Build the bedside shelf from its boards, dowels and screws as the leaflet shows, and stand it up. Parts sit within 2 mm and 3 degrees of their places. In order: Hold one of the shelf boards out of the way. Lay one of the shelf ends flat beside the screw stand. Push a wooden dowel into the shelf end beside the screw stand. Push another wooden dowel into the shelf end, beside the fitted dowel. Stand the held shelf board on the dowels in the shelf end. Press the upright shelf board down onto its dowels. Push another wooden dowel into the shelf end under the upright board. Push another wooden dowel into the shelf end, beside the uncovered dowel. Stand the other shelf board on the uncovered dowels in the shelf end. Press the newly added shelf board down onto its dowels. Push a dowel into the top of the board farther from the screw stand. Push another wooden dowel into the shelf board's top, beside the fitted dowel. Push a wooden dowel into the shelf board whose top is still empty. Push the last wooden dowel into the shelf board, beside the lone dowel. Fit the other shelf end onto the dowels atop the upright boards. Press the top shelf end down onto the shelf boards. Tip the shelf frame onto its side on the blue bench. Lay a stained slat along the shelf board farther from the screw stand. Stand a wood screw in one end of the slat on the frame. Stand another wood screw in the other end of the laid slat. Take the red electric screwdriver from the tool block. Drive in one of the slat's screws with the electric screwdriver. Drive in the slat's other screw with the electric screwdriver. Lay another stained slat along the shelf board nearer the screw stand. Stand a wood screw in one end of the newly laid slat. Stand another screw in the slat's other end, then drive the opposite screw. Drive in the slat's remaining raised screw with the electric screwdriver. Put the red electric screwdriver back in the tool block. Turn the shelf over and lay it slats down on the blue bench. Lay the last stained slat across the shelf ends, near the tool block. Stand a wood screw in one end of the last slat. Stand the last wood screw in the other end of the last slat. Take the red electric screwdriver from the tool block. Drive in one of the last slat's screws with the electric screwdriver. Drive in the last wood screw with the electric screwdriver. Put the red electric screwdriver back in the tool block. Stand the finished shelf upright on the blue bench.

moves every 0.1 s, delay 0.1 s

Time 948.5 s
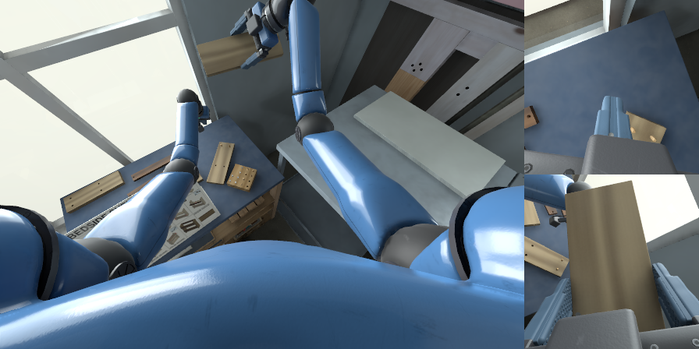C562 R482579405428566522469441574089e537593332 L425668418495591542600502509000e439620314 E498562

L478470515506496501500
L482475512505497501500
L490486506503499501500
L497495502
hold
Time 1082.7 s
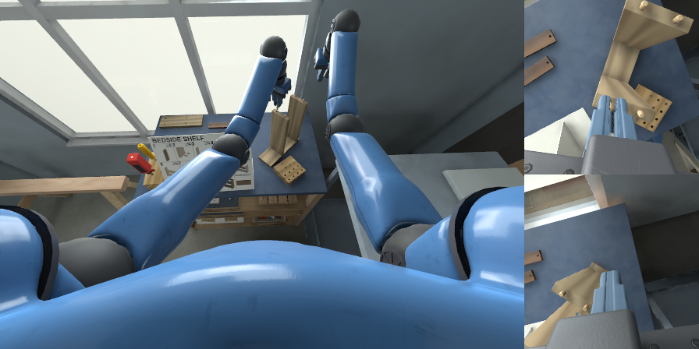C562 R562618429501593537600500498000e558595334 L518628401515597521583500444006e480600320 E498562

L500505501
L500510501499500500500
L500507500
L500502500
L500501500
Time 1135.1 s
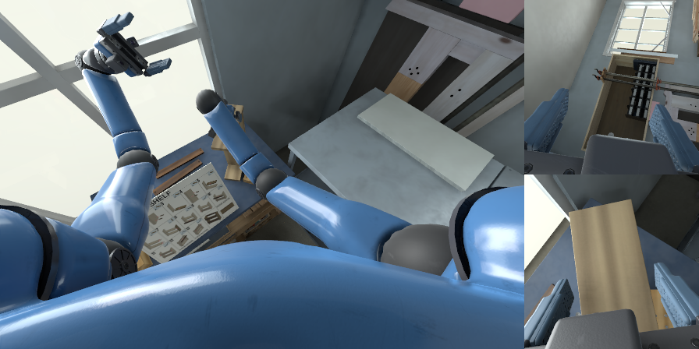C562 R466641397508581558599501485094e510618304 L436557370593468484533594507094e413609314 E498562

R541477515505507503500 L519514513486501509460
R544475515506508503500 L519516513485500510460
R545474515506508503500 L518517513485499510460
R545473515506508503500 L517517512485499510460
R545473515506509503500 L517518512484498510466
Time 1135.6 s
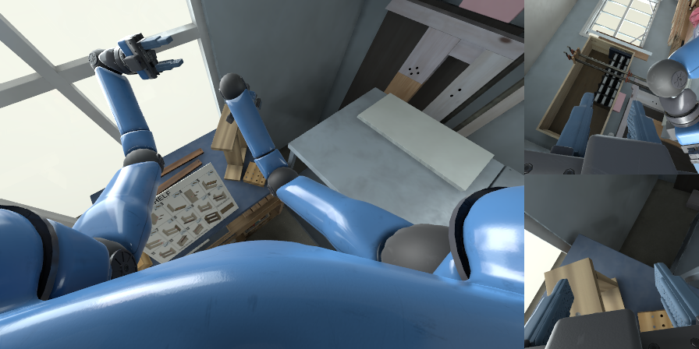C562 R488628405511576564596509473094e518622307 L445566376598481490517597481034e416610315 E498562

R544473515505509503500 L517519511484498510500
R544473515505508503500 L516519511484498510500
R542475515506507502500 L516519512485497510500
R539477514506507502500 L516520511485497510500
R534479512505506502500 L514520510484497510500
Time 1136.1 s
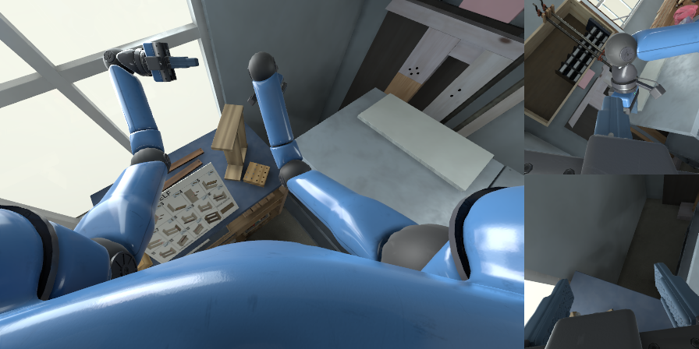C562 R513613414517569570590518460094e528620313 L455576383600498497500588452000e421611317 E498562

R526483510503505502500 L513520510484496510500
R514491505502503501500 L513519509485495510500
R504497501 L512520509485495509500
L511520508485495509500
L510520508485494510500
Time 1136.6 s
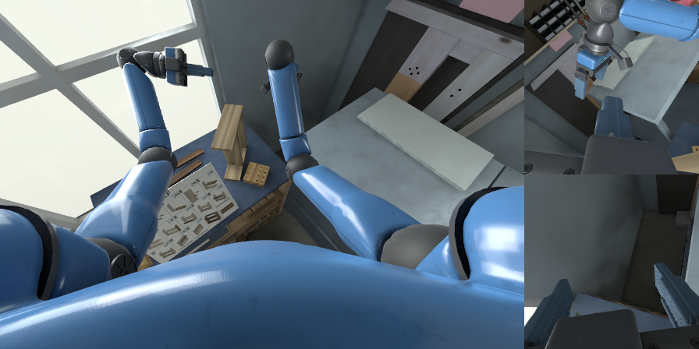C562 R525606418521566572586523454094e532618317 L462588389599516502490569428000e425611318 E498562

L510520508485494510500
L510521507485494509500
L509521507486493509500
L508520507486492509500
L508520507486491510500
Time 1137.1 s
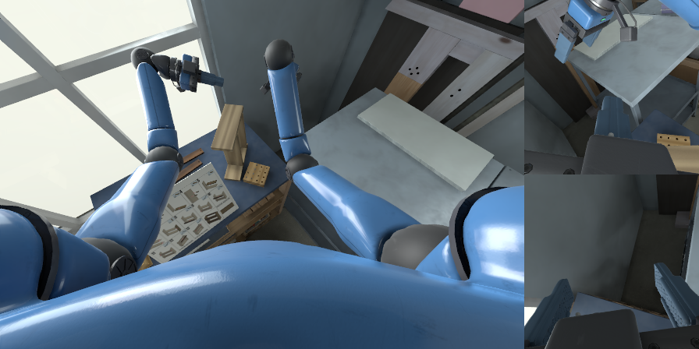C562 R525606418521566572586523454094e532618317 L468600393593535506490543410000e429612319 E498562

L506520506486491510500
L506519505487491509500
L505519505487491509500
L504520505487490509500
L504519505488489509500
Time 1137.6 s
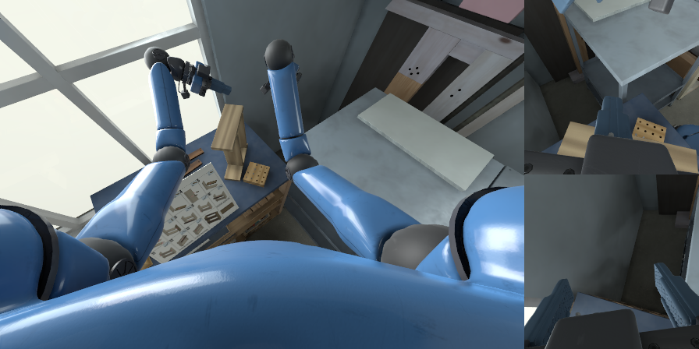C562 R525606418521566572586523454094e532618317 L471611397584553510501516401000e434612319 E498562

L503518504488489509500
L502517504489489509500
L501517504489488510500
L501517503489487510500
L500516503490487509500
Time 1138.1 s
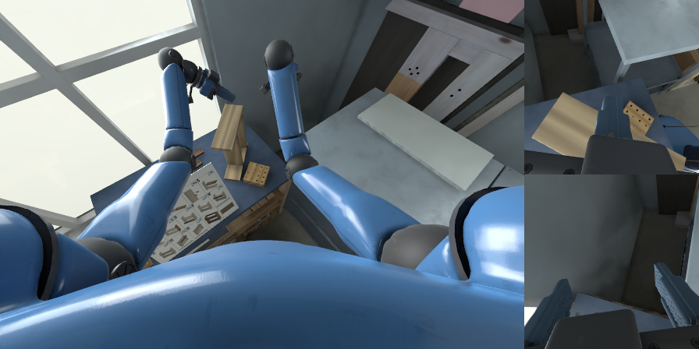C562 R525606418521566572586523454094e532618317 L473622400569571513525493403000e440613319 E498562

L499515503491487509500
L499514503491487509500
L498514502492486509500
L497513502493486509500
L497512502493485509500
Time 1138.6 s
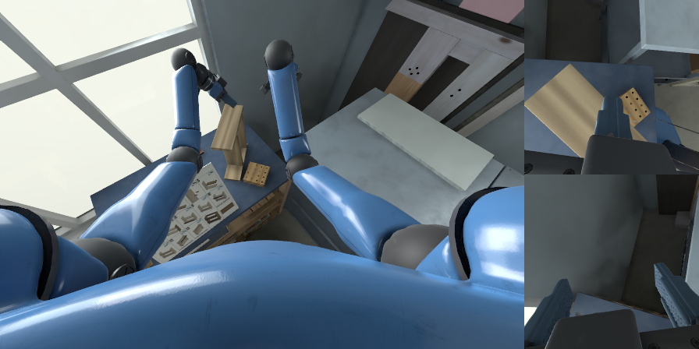C562 R525606418521566572586523454094e532618317 L472630401554583515548484414000e443613319 E498562

L496511502493485509500
L496511501494485509500
L496509501495485509500
L495508501496484509500
L495508501497484509500
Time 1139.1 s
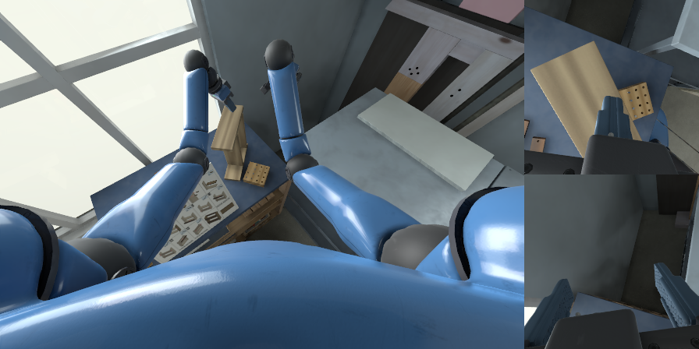C562 R525606418521566572586523454094e532618317 L470637402534593517573485434000e448614319 E498562

L495507500497484509500
L495505500498485508500
L495504500498486507500
L495503500499488507500
L496502500500491506500
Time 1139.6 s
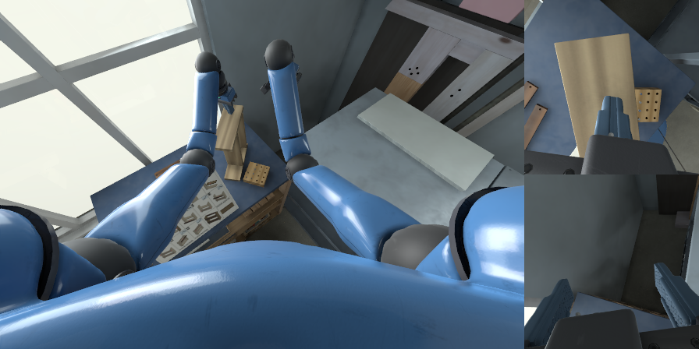C562 R525606418521566572586523454094e532618317 L467640403514597519591495459000e453614318 E498562

L498501500500495503500
hold
hold
L499509499
L498517498
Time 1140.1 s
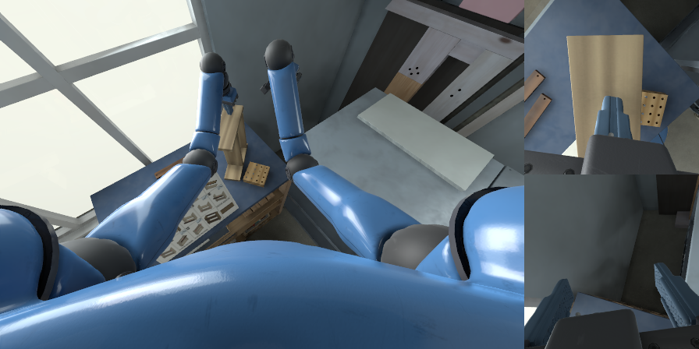C562 R525606418521566572586523454094e532618317 L466641403507598520595500467000e454614318 E498562

L498518499
L499513501
L500513501
L499518501
L499524502
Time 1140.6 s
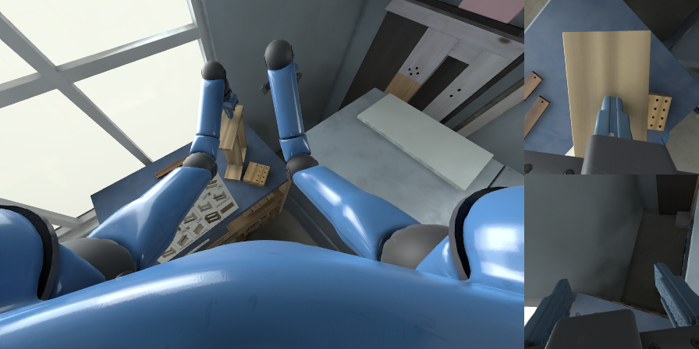C562 R525606418521566572586523454094e532618318 L465647404507598520594500467000e454617318 E498562

L499528503
L499528502
L499528502
hold
hold
R499503507 L499512500
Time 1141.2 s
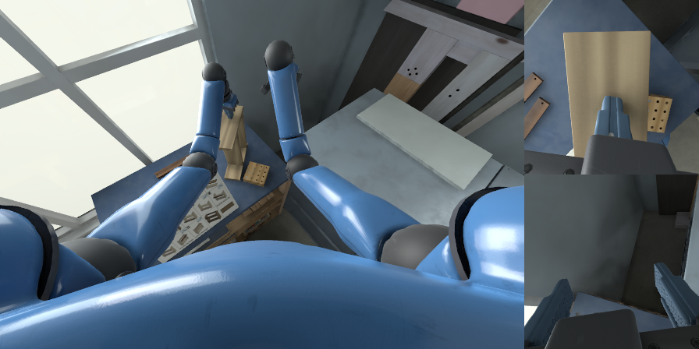C562 R524605419521565573586523454094e531618319 L465647406507597521594501467000e453616319 E498562

L499499500
L498496510
L495496520
L494496522
L495496522
